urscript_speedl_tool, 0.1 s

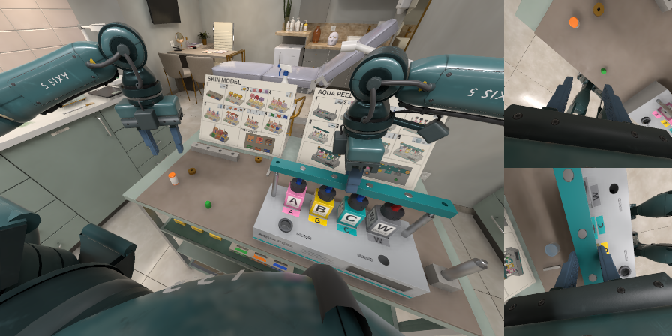R 216 271 248, 18 98 -7, -36 0 -93, 32. L -212 252 341, -1 100 0, 99 1 15, 49. Base. Camera 478, 0 68 73, 100 0 0

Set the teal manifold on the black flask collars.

speedl(in_tool([-0.008, 0.001, 0.015, 0.00, 0.00, 0.00]), a=5) # right
rq_move(203) # right
speedl(in_tool([0.000, 0.000, 0.000, 0.00, 0.00, 0.00]), a=5) # left
rq_move(141) # left
set_base([0.000, 0.000, 0.00])
